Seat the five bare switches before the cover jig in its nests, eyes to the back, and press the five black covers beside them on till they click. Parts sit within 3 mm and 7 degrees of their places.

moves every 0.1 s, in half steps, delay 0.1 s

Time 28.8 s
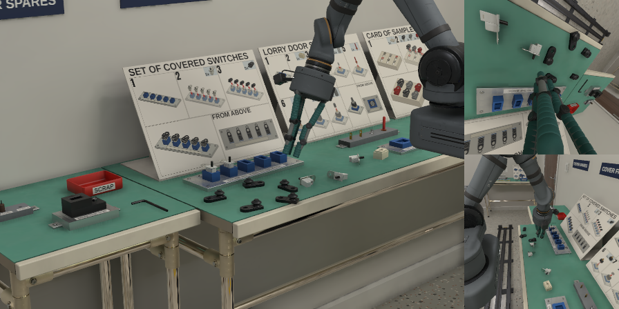C516 R535627701473595482524489404016e585511691

R544506488524498471500
R542506487522498472500
R544504486524498469500
R546504487527496466500
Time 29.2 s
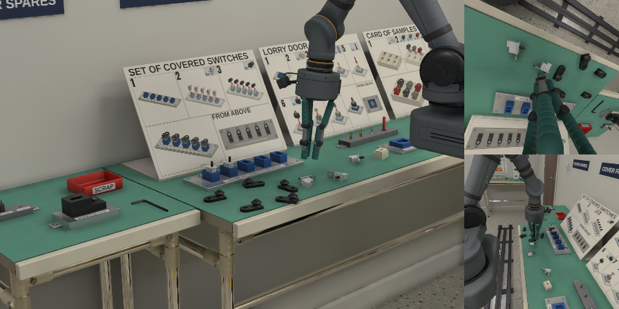C516 R545628698494600498524500403016e584509682

R546504487527496466500
R541504491523498474500
R532502494516500484500
R518500496508500491500
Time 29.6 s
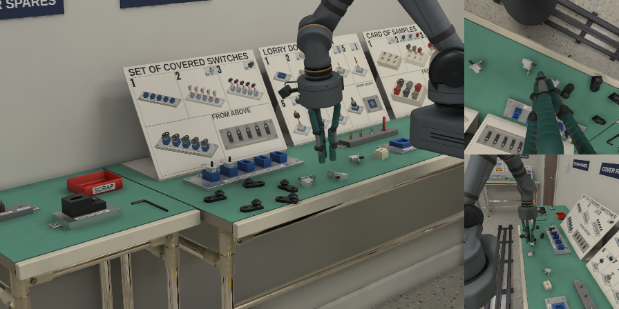C516 R554629695513598514527510404016e581511675

hold
hold
hold
R503520503
